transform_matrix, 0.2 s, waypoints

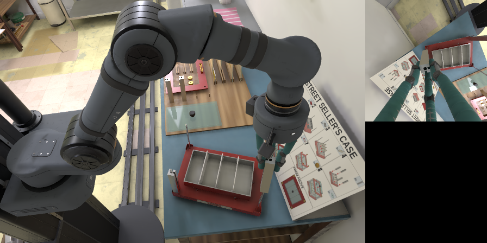R 631 -59 326, 4 -9 -100, -99 -16 -2, 26. Base. Camera 441 -338 875, -3 63 -77, 99 -8 -10
matrix: 0.155 -0.987 0.037 0.631 -0.984 -0.157 -0.085 -0.059 0.090 -0.023 -0.996 0.326; gripper: 0.026
base: 0.000 0.000 0.000

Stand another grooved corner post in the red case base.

matrix: 0.155 -0.987 0.037 0.632 -0.984 -0.157 -0.086 -0.059 0.090 -0.023 -0.996 0.322; gripper: 0.000
